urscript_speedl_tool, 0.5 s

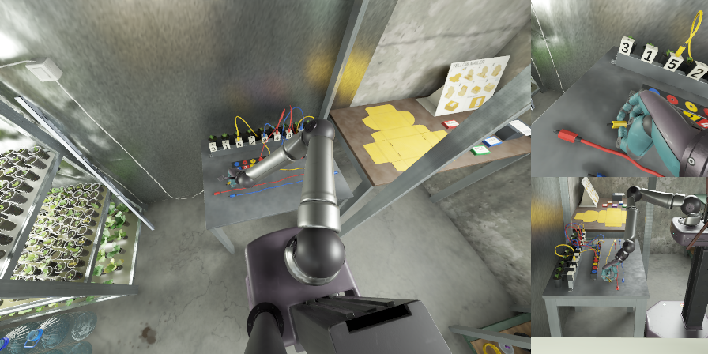R -195 856 496, -38 92 -8, -22 0 98, 1, tips 8 33 107, 18 54 111, 6 45 63, -10 43 55, -22 42 50. Base. Head -12 58. Camera 857, 0 85 53, 100 0 0

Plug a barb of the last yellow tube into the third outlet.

speedl(in_tool([0.001, 0.001, 0.001, 0.00, 0.00, 0.00]), a=5)
rq_move(211)
set_thumb([0.016, -0.013, 0.000])
set_index([-0.002, 0.025, -0.004])
set_middle([0.000, -0.002, 0.018])
set_ring([0.001, -0.005, 0.011])
set_little([0.001, -0.007, 0.010])
set_base([0.000, 0.000, 0.000])
set_head([0.00, 0.00])
